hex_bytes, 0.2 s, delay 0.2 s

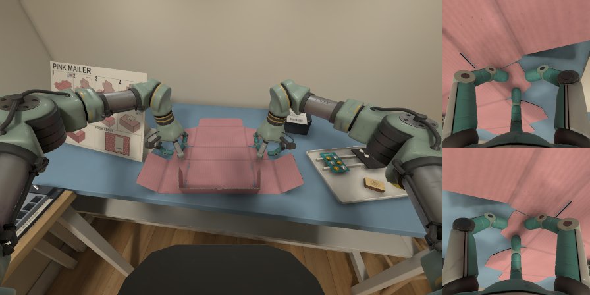R 155 475 497, -12 99 0, -99 -12 1, 31, tips 0 -24 132, 20 12 132, -20 11 132. L -162 475 500, 12 99 0, -99 12 0, 31, tips 0 24 133, 20 -11 132, -20 -11 133. Base. Head 0 41. Camera 477, 0 66 75, 100 0 0

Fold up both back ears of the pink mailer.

7FF80C79C6377F980EC9E8008008008008008008008008007FE7E879F9D98167F7CB18007F27FD800800800800800800800800800800800
